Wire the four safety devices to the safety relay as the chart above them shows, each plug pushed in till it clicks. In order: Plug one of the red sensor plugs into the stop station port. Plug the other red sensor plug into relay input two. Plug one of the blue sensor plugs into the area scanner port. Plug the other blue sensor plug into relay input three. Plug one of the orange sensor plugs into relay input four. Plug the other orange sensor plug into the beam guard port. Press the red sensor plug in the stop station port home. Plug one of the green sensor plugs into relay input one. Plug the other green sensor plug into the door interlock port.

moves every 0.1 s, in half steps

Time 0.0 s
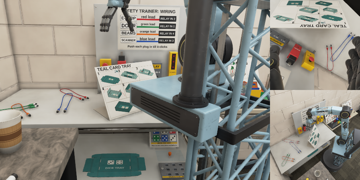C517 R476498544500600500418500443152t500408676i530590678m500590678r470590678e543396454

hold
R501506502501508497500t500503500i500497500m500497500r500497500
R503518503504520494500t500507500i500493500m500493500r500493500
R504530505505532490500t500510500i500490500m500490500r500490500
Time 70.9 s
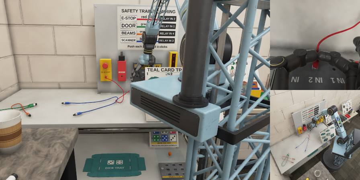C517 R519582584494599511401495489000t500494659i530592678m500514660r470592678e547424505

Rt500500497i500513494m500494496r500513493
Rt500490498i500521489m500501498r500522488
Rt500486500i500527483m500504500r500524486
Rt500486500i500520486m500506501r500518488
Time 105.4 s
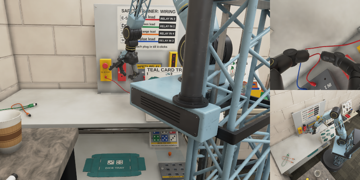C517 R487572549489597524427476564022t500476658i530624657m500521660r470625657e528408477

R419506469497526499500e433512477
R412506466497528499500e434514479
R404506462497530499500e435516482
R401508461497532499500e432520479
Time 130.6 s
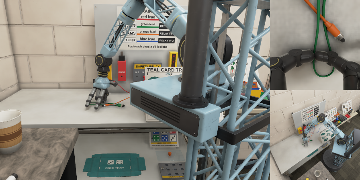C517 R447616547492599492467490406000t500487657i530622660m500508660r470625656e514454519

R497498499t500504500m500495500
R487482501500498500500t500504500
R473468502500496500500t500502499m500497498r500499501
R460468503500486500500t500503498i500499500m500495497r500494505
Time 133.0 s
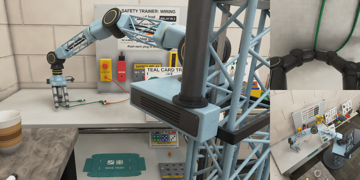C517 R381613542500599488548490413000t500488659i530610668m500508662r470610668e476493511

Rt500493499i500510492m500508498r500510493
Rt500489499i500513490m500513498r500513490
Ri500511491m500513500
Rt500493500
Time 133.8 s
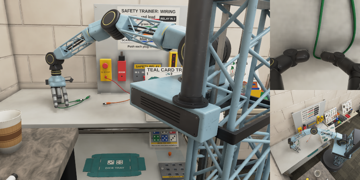C517 R379614542501599489548490413022t500477658i530624657m500521660r470624657e476494510

R500496500
R500482500
R502464499
R502452499
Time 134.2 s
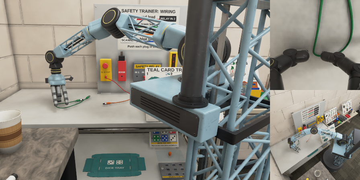C517 R379610542501599489548490413022t500476658i530624657m500521660r470625657e476491510

R500448500
R500456500
R500468500
R502484499
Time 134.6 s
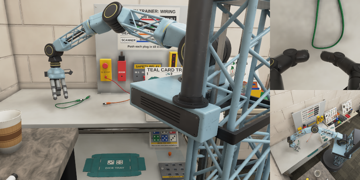C517 R379601542500599489548490413022t500476658i530624657m500521660r470625657e478485510

hold
hold
hold
R527494502500502500500
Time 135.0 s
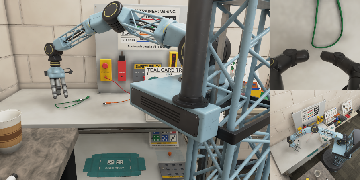C517 R380600541501599489548490413022t500476658i530624657m500521660r470625657e478485510

R557488504
R585478503498504501500
R598476503498504501500
R604476503498504501500
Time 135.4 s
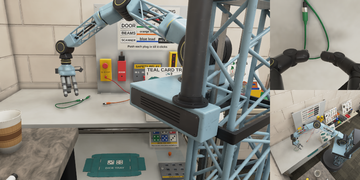C517 R398596542499599489546491412022t500476658i530624657m500521660r470625657e491471515

R606476502497504499500
R606476502499506498500
R604476503
R606478502497504499500
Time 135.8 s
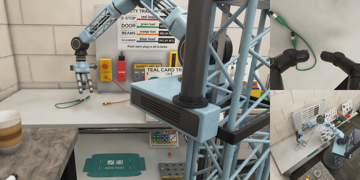C517 R421591543499599490543491410022t500476658i530624657m500521660r470625657e508455516

R607484504497504499500
R605494504497504499500
R604502503497504497500
R600518504497506497500
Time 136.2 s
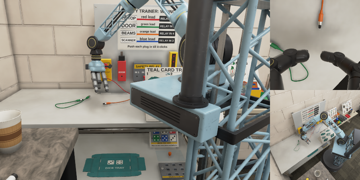C517 R443590543499599489539490409022t500476658i530624657m500521660r470625657e523445517

R592530505
R572530502499504498500
R548522501
R523512499
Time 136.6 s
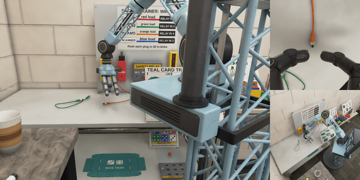C517 R457595544499599488537490408022t500476658i530624657m500521660r470625657e531443518

hold
R500500500500500500500
hold
R503504501
R508524503
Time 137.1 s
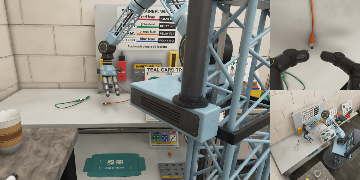C517 R458596544499599488537489408022t500476658i530624657m500521660r470625657e532443519

R514544508
R516556509
R518558508
R513550506
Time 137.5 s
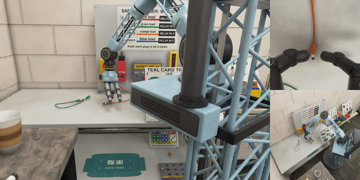C517 R461607545499599488537489408022t500476658i530625657m500521660r470625657e531450523

R508540503
R502530499
R500524500
hold
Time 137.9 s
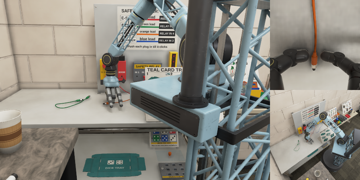C517 R462615546499599488537489408022t500476658i530625657m500521660r470625657e529455525

R500504500
Rt500502500m500498500
Rt500505500m500495500
hold
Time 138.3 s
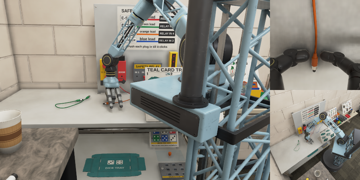C517 R462615546499599488537489408021t500477658i530625657m500521660r470625657e529455525

Rt500504500m500495500
Rt500503500m500495500
Rt500503500m500495500
Rt500503500m500495500
